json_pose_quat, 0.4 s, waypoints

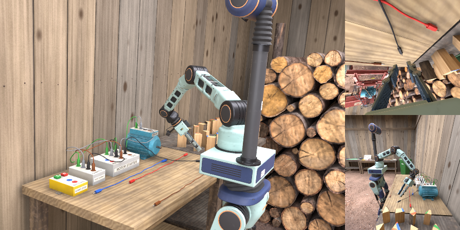R 397 -436 92, -55 -40 -73, 59 -81 0, 31. Base. Camera -438 1335 646, 49 -85 -19, -86 -51 6
{"arm": {"position": [0.397, -0.436, 0.092], "rotation": [0.113, 0.885, 0.289, -0.346], "gripper": 0.031}, "base": [0.000, 0.000, 0.000]}

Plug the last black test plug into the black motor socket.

{"arm": {"position": [0.395, -0.440, 0.044], "rotation": [0.131, 0.871, 0.299, -0.368]}}
